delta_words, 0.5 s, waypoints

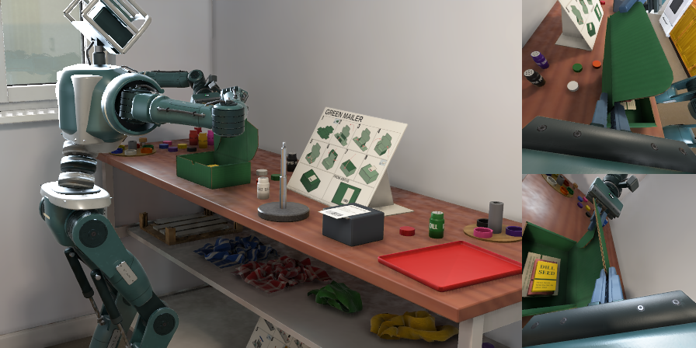R -82 332 2402, 3 36 93, 46 -84 30, 2. L -161 388 2570, 37 65 -67, -89 6 -45, 8. Base. Camera 577, 0 22 98, 100 -1 0

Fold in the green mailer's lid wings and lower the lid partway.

R up 2 near 10 tipaway 1 tipright 1 open 38 L right 3 away 1 ccw 3 close 2 B500500500
